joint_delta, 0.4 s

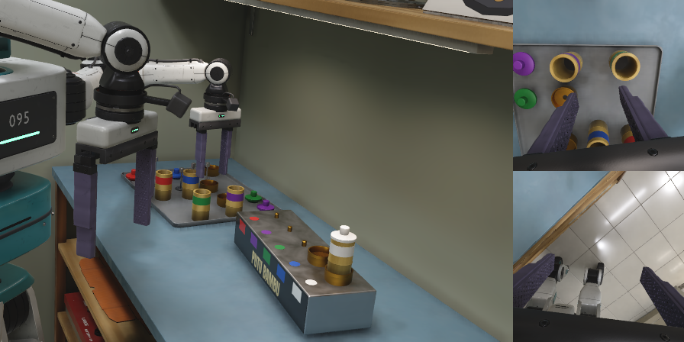R joints 149 19 -135 98 -36 74 -133, 424 -121 260, 0 0 -100, 0 -100 0, 128. L joints 92 115 -84 99 90 -97 -45, 217 634 119, 0 0 -100, -48 -87 0, 61. Torso joints 374. Base. Camera 911 -870 637, -34 89 -29, 92 38 9

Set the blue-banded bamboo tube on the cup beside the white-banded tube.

L487573496413491515340500 B500500500
